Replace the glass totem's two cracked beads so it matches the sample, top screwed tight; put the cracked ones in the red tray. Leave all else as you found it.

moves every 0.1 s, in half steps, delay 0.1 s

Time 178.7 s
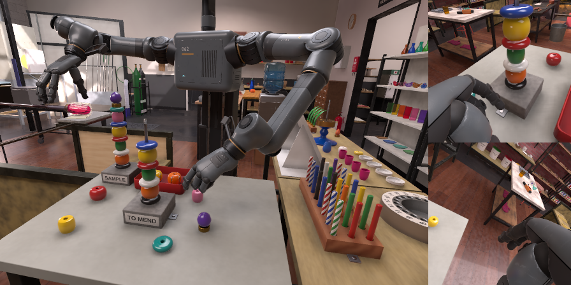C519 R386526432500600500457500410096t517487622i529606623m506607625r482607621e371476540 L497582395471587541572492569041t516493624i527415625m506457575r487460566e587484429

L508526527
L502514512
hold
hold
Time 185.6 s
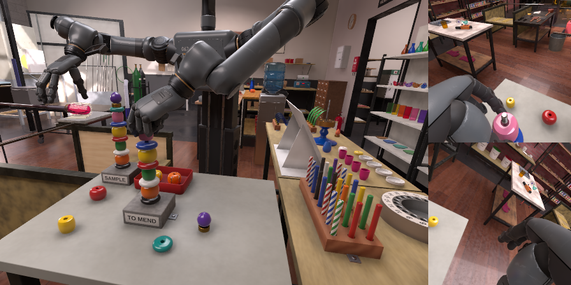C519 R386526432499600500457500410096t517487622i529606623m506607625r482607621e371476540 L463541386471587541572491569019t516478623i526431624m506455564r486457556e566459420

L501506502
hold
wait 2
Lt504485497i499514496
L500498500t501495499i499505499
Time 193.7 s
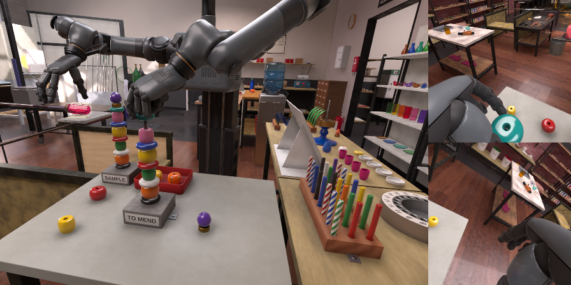C519 R386526432499600500457500410096t517487622i529606623m506607625r482607621e371476540 L463530386470587539572494569027t519485624i526428625m506455563r486457556e568454423

hold
hold
L500500500
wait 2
L500506500
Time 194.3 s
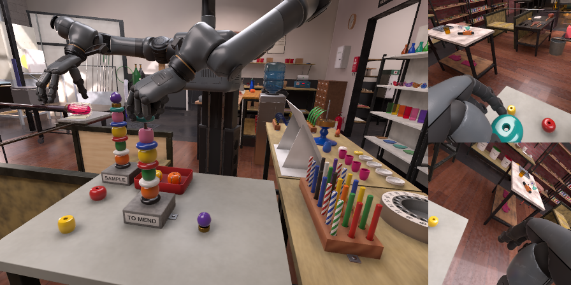C519 R386526432500600500457500410096t517487622i529606623m506607625r482607621e371476540 L463530386470587539572494569027t518485624i526428625m506455563r486457556e568455422

L501514502
L501518502
L500518500
L500514500
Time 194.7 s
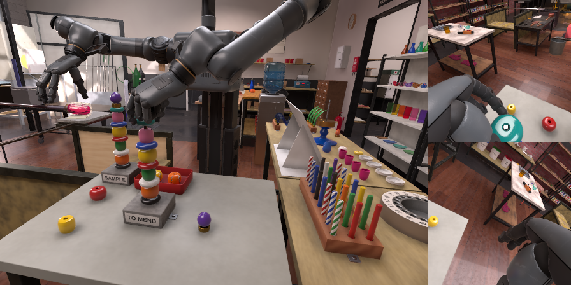C519 R386526432500600500457500410096t517487622i529606623m506607625r482607621e371476540 L463533386470587539572494569027t518485624i526428625m506455563r486457556e568456422

L502510499
hold
L500502500
Lt501488499i499511498
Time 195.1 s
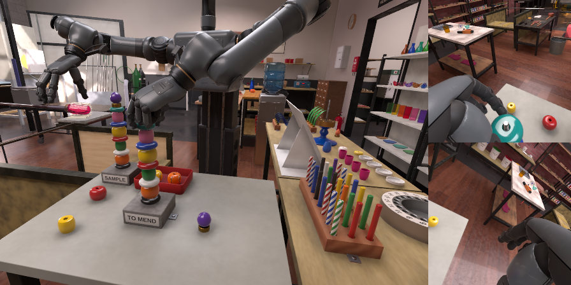C519 R386526432499600500457500410096t517487622i529606623m506607625r482607621e371476540 L463535386469587539572494569027t518485624i526428625m506455563r486457556e568458421

Lt501486498i499513497
Lt501488499i499510498
Lt501496500i500504500
L501500502t500501500i500499500
L501498502t500502500i500499500
L502498499t500502500i500498500
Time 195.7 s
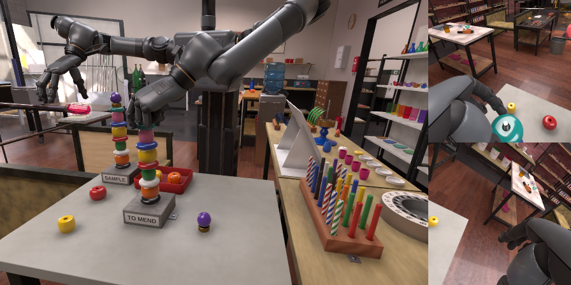C519 R386526432499600500457500410096t517487622i529606623m506607625r482607621e371476540 L463535386469587539572494569028t518486624i526427625m506455563r486457556e568458421

L507494491t500503500i500498500
L518492478t500505500i501493500m500500502r500501502
L534500464499504496500t500503500m500501505r500501505
L548514457496506489500t499501500m500500506r500503506
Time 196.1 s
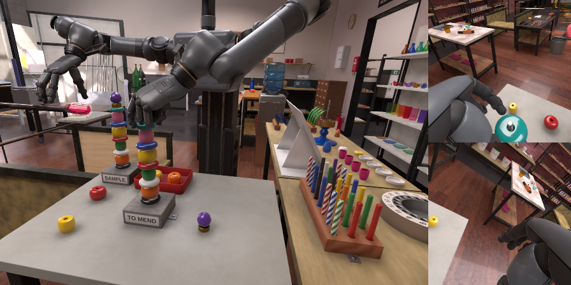C519 R386526432500600500457500410096t517487622i529606623m506607625r482607621e371476540 L465534384470587539572494569033t518489624i526424625m506455564r486458557e569458422

L553542465494510479500t499499500m500500506r500502506
L550566479492514473500m500500506r500501505
L547580489491516469500m500501505r500500504
L546582491490518467500
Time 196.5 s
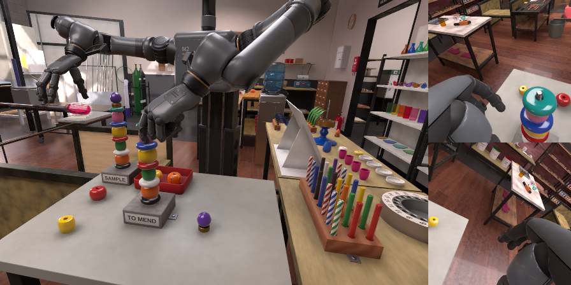C519 R386526432499600500457500410096t517487622i529606623m506607625r482607621e371476540 L475540377482591538575488565036t517490624i527419625m506455570r487460563e567459421

L546580491488520468500
L548580493487520471500m500500501
L548582493487520471500
L548582493487522471500
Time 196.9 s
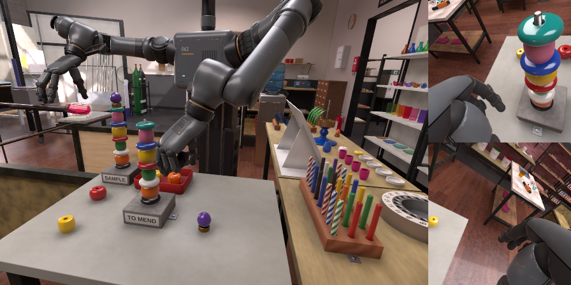C519 R386526432499600500457500410096t517487622i529606623m506607625r482607621e371476540 L487561374511595530580474555035t517489624i527419625m506456574r487460566e560462418

L545580494486522473500
L541572495486520475500
L529552498489514483500
L518532497494510489500
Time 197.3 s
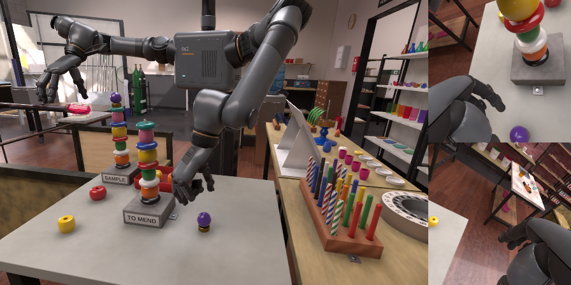C519 R386526432499600500457500410096t517487622i529606623m506607625r482607621e371476540 L498578372533593517581463545035t517489624i527419625m506456575r487460566e553467415

L508514499496506495500
hold
hold
hold
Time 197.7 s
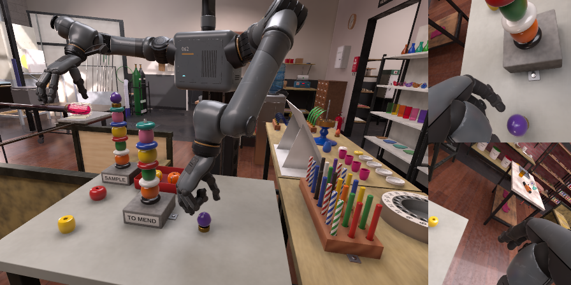C519 R386526432499600500457500410096t517487622i529606623m506607625r482607621e371476540 L500582371539591512581460542035t517489624i527419625m506456575r487460566e551468415

L501512502i500501500
L501526502t500495500i499506500m500500499
L501540502t500499500i500502500m500500501
L501546502t500496500i500504500m500500499
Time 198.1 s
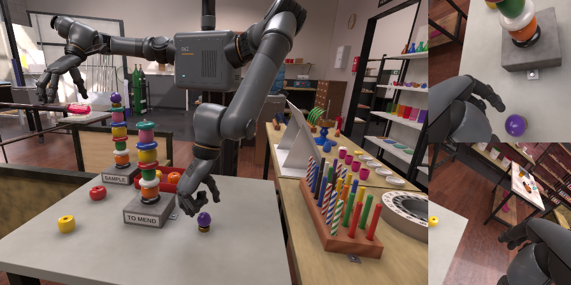C519 R386526432500600500457500410096t517487622i529606623m506607625r482607621e371476540 L500585372539591512581460542034t517489624i527420625m506456575r487460566e550470415

L501540502t500500499i500498500m500500501
L500528500
L500514500t500501500
hold
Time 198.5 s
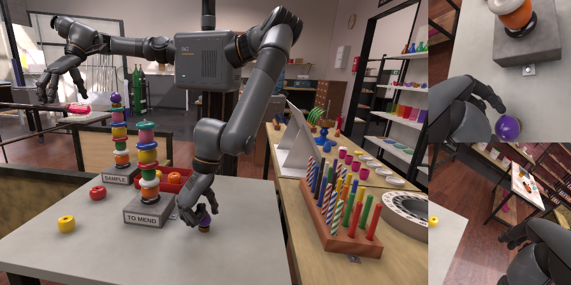C519 R386526432499600500457500410096t517487622i529606623m506607625r482607621e371476540 L500593372539591512581460542031t517486623i526422625m506456575r487460566e549476414

hold
hold
Lt500495500i500505500
hold
Lt500495500i500505500
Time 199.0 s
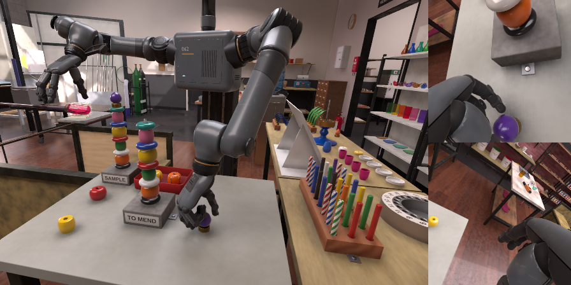C519 R386526432499600500457500410096t517487622i529606623m506607625r482607621e371476540 L500594372538592512581460542032t517487624i526421625m506456575r487460566e549477414

Lt500496500i500506500
Lt500496500i500506500
Lt500496500i500506500
Lt500496500i500506500
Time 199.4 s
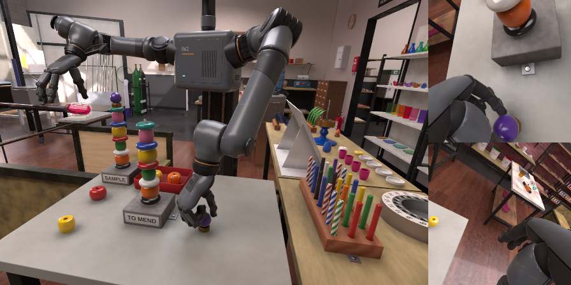C519 R386526432499600500457500410096t517487622i529606623m506607625r482607621e371476540 L500594372538592512581460542022t517481624i526429625m506456575r487460566e549477414

Lt500496499i499505499m500500499
Lt501488498i499511497m500500497r500499498
Lt502481495i499517494r500500497
L500494500t502480495i498519494m500500497
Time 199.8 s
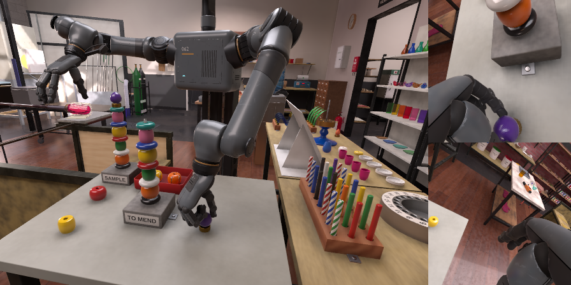C519 R386526432499600500457500410096t517487622i529606623m506607625r482607621e371476540 L500594372538592512581460542019t516480624i525431625m506456574r487460566e549477414

L500480500t503479495i498520494m500500497r500500497
L498458501i498520493m500500497r500500497
L498434501m500500497
L489414500500502500500t505481495m500500497r500500497
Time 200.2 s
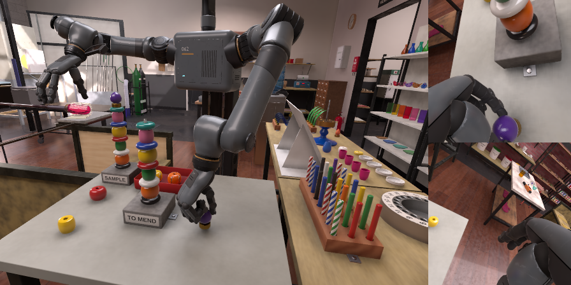C519 R386526432500600500457500410096t517487622i529606623m506607625r482607621e371476540 L500590372539592512581460542017t514478623i525432625m506456570r487460562e549473414

L476406498500506500500e510448509
L465406498500510500500m500500497r500499497e512458510
L461408498502512499500e508464510
L461406498502512499500m500500497r500499498e499464509
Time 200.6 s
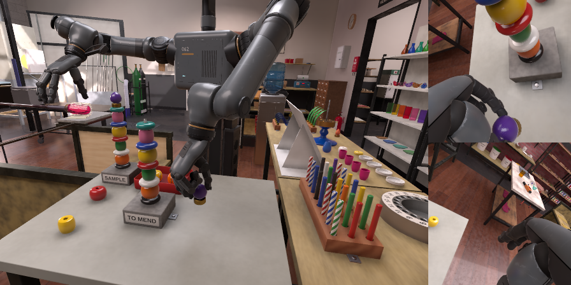C519 R386526432500600500457500410096t517487622i529606623m506607625r482607621e371476540 L496571372539592509583461539017t515478623i525432625m506456567r487459559e552462416

L459406498500512500500
L457406499501512502500t506480496m500499498r500499499
L457408499501512502500
L458408496500512500500
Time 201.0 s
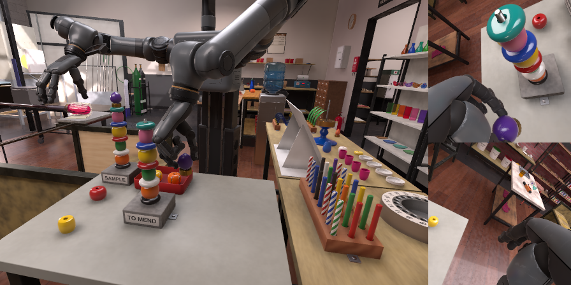C519 R386526432500600500457500410096t517487622i529606623m506607625r482607621e371476540 L487550371539592506587461531017t515478623i525432625m506456564r487458557e552454418

L458406496500512500500
L454410502500514500500
L447416511501514502500
L437432521501514502500
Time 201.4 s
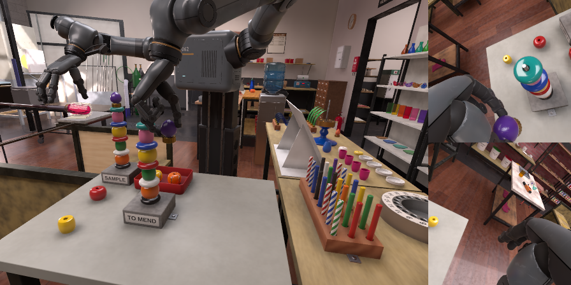C519 R386526432499600500457500410096t517487622i529606623m506607625r482607621e371476540 L478530371539592502589462523018t516478623i525432625m506455564r487458557e549448420

L431454532500512500500
L439478536500510500500
L457490529500508500500
L478498517
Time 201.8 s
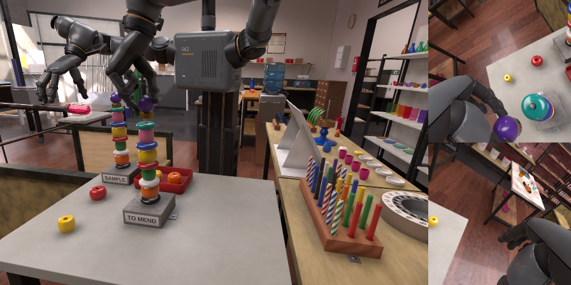C519 R386526432499600500457500410096t517487622i529606623m506607625r482607621e371476540 L464520377539592499591462514018t516478623i525432625m506455564r487458557e541445421

L494500507
L501500502501500502500
hold
L500500500
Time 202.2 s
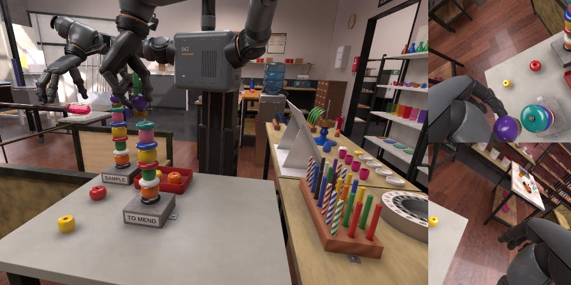C519 R386526432499600500457500410096t517487622i529606623m506607625r482607621e371476540 L461520379538592498592462512018t516478624i525432625m506455564r487458557e539445421

L498500507
L499500522
L502504533
L501510536
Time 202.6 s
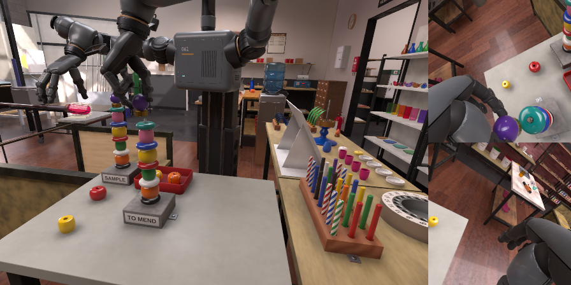C519 R386526432500600500457500410096t517487622i529606623m506607625r482607621e371476540 L461520381538592498592462512018t516478624i525432625m506455564r487458557e540444422

L500514528
L500514513
L501512502
L500510500
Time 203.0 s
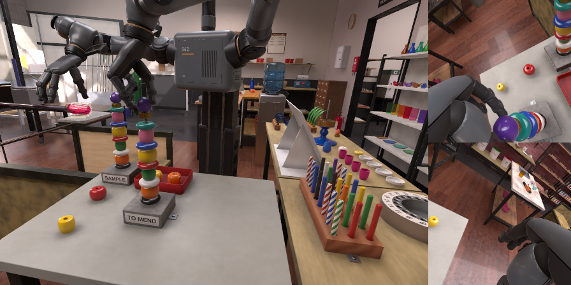C519 R386526432499600500457500410096t517487622i529606623m506607625r482607621e371476540 L461523387538592498592462512018t516478624i525432625m506455564r487458557e541443422

L500506500
hold
L500498500
hold
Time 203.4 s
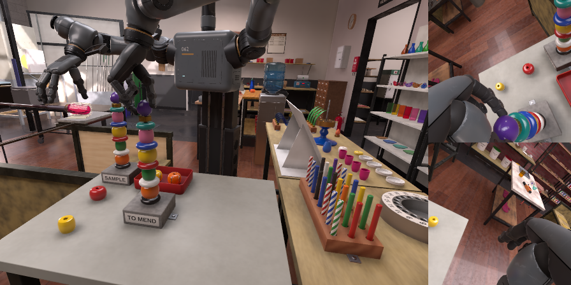C519 R386526432500600500457500410096t517487622i529606623m506607625r482607621e371476540 L461524387538592498592462512018t517478624i525432625m506455564r487458557e541443422

hold
L500502500
L500504500500504500500
L499506503500526500500
L500504504500552500500
L500504506500582500500
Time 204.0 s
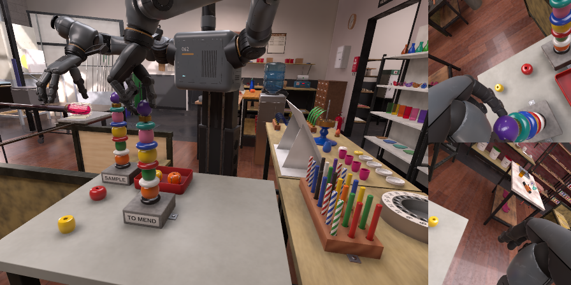C519 R386526432499600500457500410096t517487622i529606623m506607625r482607621e371476540 L461525387538592495593462505018t517479624i525432625m506455564r487458557e541444421

L501506508501604497500
L503506509501612497500e491530488
L505506509500614500500e490524491
L507504508500614500500
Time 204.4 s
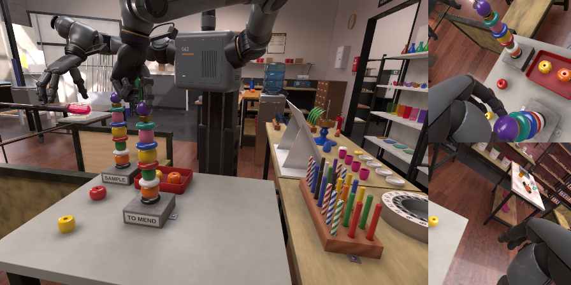C519 R386526432499600500457500410096t517487622i529606623m506607625r482607621e371476540 L461525388526592471574461444018t517479624i525432625m506455564r487458557e541451419

L508506505502614499500
L510506503502614499500
L511506500499614498500
L510506498499616498500
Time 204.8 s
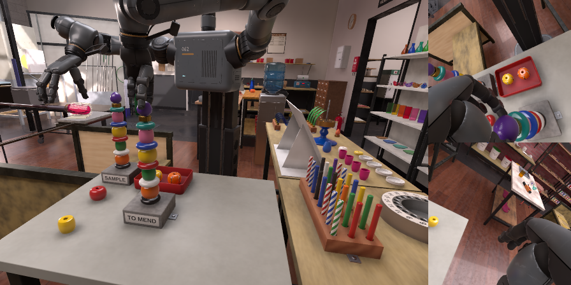C519 R386526432499600500457500410096t517487622i529606623m506607625r482607621e371476540 L461525389500592461518462409018t517479624i525432625m506455564r487458557e539455417

L509506497499616498500e487500500
L509506495500614500500e490494502
L508506493500614500500
L505504490499614498500
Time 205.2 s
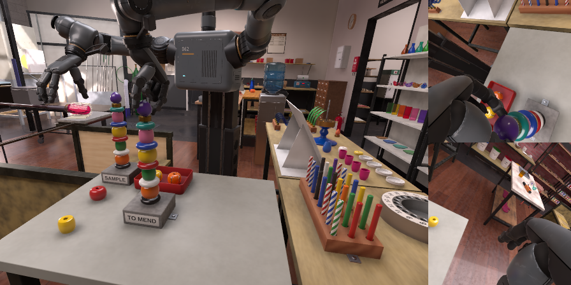C519 R386526432499600500457500410096t517487622i529606623m506607625r482607621e371476540 L463525389467592477436460434018t517479624i525432625m506455564r487458557e537455417

L502504489499614498500
L500506489500614500500
L498506490500616500500
L496506489500616500500e510492503
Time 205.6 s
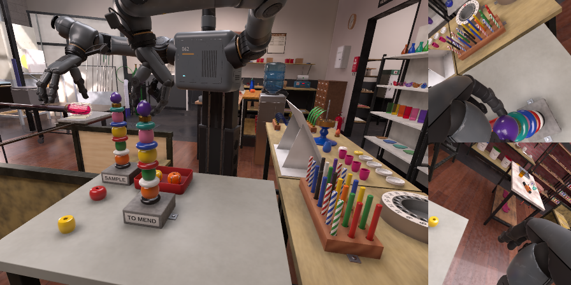C519 R386526432499600500457500410096t517487622i529606623m506607625r482607621e371476540 L464525389461592509408460503018t517478624i525432625m506455564r487458557e538454418

L494506489500614500500e511492502
L493504492500614500500e515498501
L491506493500616500500e516504498
L490506495500616500500e516506498
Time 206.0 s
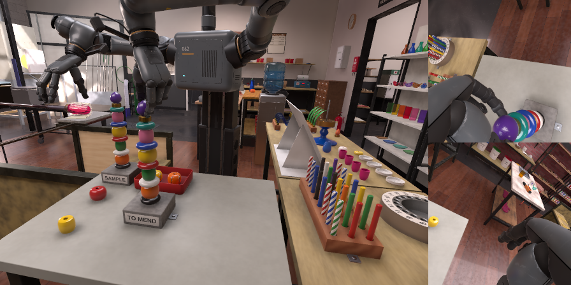C519 R386526432499600500457500410096t517487622i529606623m506607625r482607621e371476540 L464525387480592535442460571018t517478624i525432625m506455564r487458557e541453418

L489506498500616500500
L487506500502616499500
L488506502502610499500
L491506503500592500500
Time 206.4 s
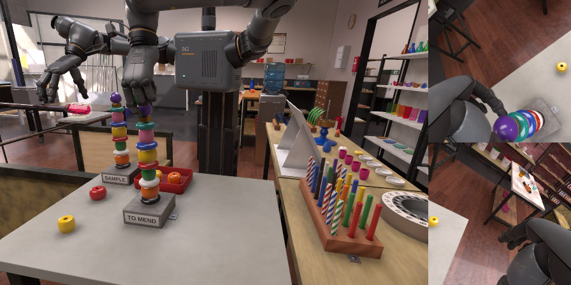C519 R386526432499600500457500410096t517487622i529606623m506607625r482607621e371476540 L463525386514591538515460590018t516478624i525432625m506455564r487458557e544455417

L493506505500570500500
L497506503500540500500
hold
hold
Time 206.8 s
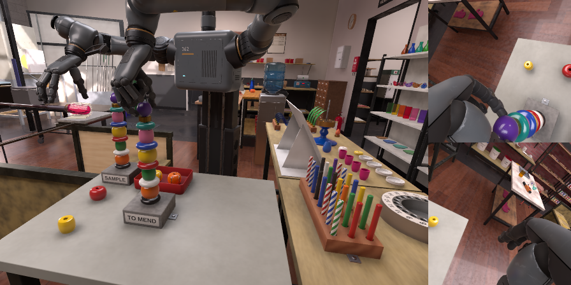C519 R386526432499600500457500410096t517487622i529606623m506607625r482607621e371476540 L462525386531591525558460571018t517479624i525432624m506455564r487458557e546458416

hold
L500500500
hold
hold
hold
L500500500
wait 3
L501504502500496500500t503485497i499514497
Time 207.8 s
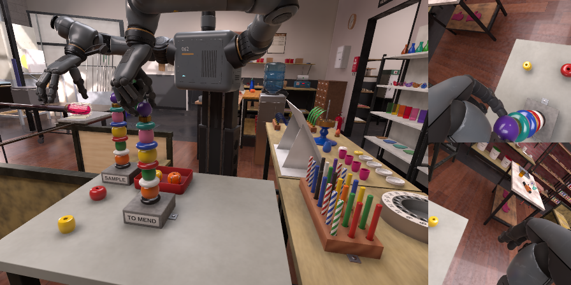C519 R386526432499600500457500410096t517487622i529606623m506607625r482607621e371476540 L462525386532591525559460570018t517479624i525432625m506455564r487458557e546458416

L501506502500490500500t501496499i500504499
L503506501502480499500t500501500i500499500
L504506500502470499500t501501500i500499500
L504504500500456500500t501502500i500498500
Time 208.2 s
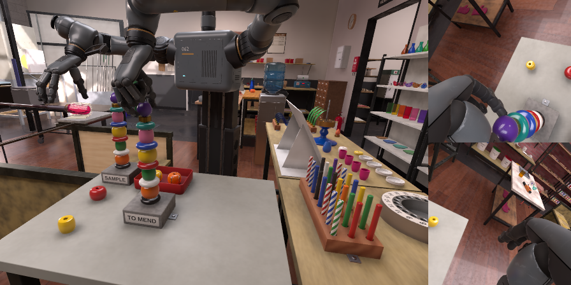C519 R386526432499600500457500410096t517487622i529606623m506607625r482607621e371476540 L462525386528591529551460576021t516480624i526431625m506455564r487458557e546458416

L506500500500442500500t501502500i500498500
L508498499500420500500t501505500i501494500m500501502r500501502
L509500501500402500500t500503500m500500506r500501505
L508500504499392498500t500502500m500500506r500501505
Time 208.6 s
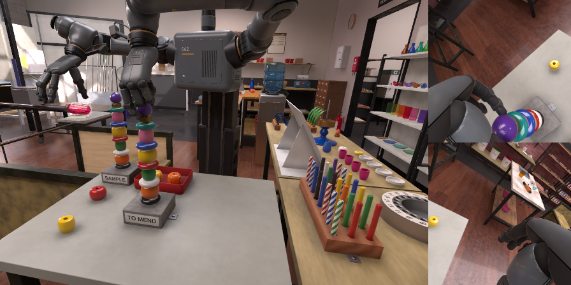C519 R386526432499600500457500410096t517487622i529606623m506607625r482607621e371476540 L463525386510591540508460591026t517484624i526427625m506456565r487458558e545456417

L508498505499390498500i500498500m500500506r500501506e480486503
L507498506500390500500m500500505r500501505e482486504
L505500507500390500500m500501505r500501504
L505500509500390500500t500499500
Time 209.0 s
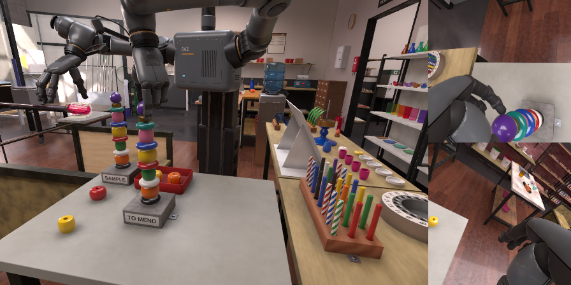C519 R386526432500600500457500410096t517487622i529606623m506607625r482607621e371476540 L464525388478591535438459567028t517485624i526424625m506456572r487460565e542454418

L503500509500390500500r500500501
L501500508499390498500
L499500509499390498500
L497500510500392500500e493504498
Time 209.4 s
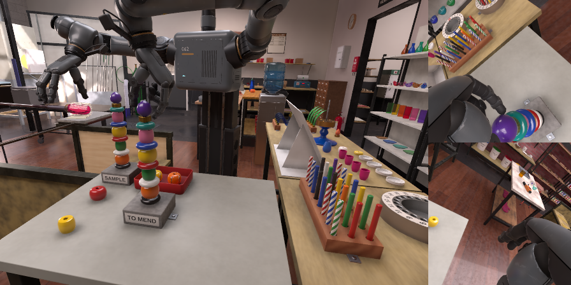C519 R386526432499600500457500410096t517487622i529606623m506607625r482607621e371476540 L463525388460591508408460500027t517484624i526424625m506457575r487460566e539455417

L495500508500392500500e496502500
L494498507500390500500e497504499
L493500505500390500500e502504499
L493500503500390500500e504504499
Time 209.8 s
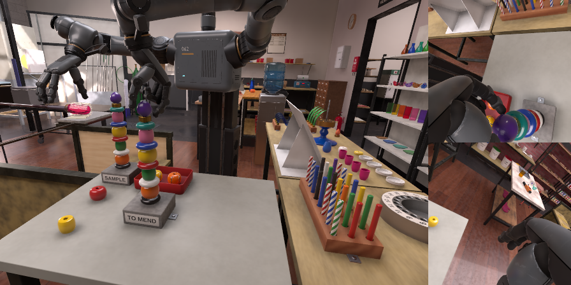C519 R386526432500600500457500410096t517487622i529606623m506607625r482607621e371476540 L462525389467591476437460433027t517484624i526424625m506457575r487460566e538456417

L492498501500392500500e506500500
L491498499500390500500e507494502
L490498497498390501500
L492500496499390503500
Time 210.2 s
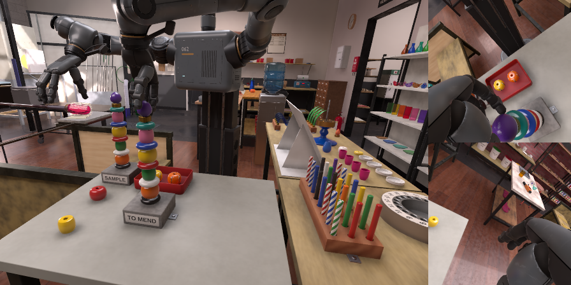C519 R386526432500600500457500410096t517487622i529606623m506607625r482607621e371476540 L461525388496591459506460409027t517484624i526424625m506457575r487460566e539455417

L494500496501392502500
L497498493500392500500
L497498491500390500500
L497500493501390502500e504470511
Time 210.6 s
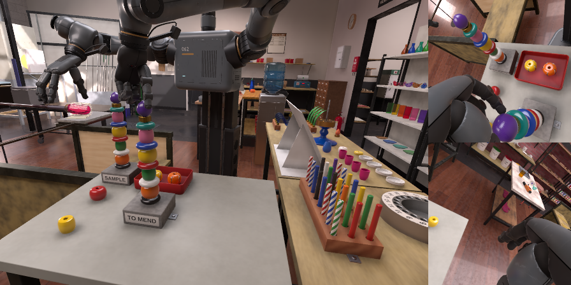C519 R386526432499600500457500410096t517487622i529606623m506607625r482607621e371476540 L461525387523591466564459435027t517484624i526424625m506457575r487460566e541453418

L499498492501394502500e499464515
L502498493500412500500
L502498495500434500500
L501498497498464501500
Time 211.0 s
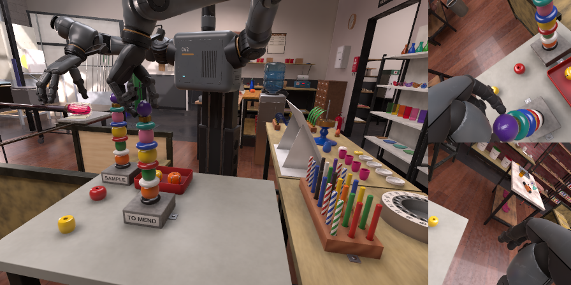C519 R386526432500600500457500410096t517487622i529606623m506607625r482607621e371476540 L462525386541591494591459503027t517484624i526424625m506457575r487460566e541446421

L500500500498488501500
L501502502500498500500
L500500500
Lt500497500i500503500
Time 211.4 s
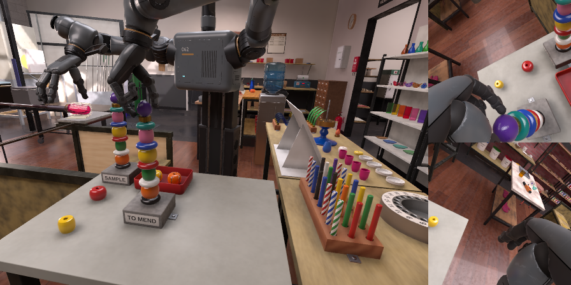C519 R386526432499600500457500410096t517487622i529606623m506607625r482607621e371476540 L462525386541591498591460513027t517484624i526424625m506457575r487460566e540444422

Lt500495500i500505500
Lt500495500
Lt500495500i500505500
Lt500496500i500505500
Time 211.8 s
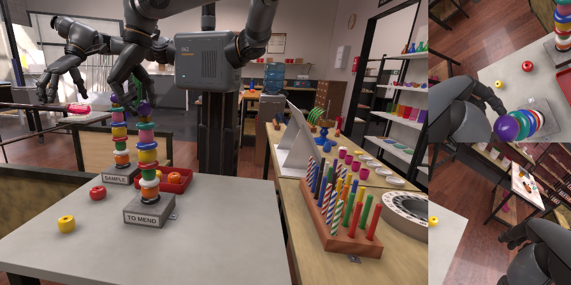C519 R386526432499600500457500410096t517487622i529606623m506607625r482607621e371476540 L461525386541591498591460513020t517480624i526429625m506457575r487460566e540444422

Lt500500499i500501500
Lt501493498i500507498m500500499
Lt501486497i499514496m500500497r500500497
L501500502500504500500t502480495i499519494
L501500502500526500500t502481496m500500497r500500497
L500500504500552500500t502481496m500500497r500500497
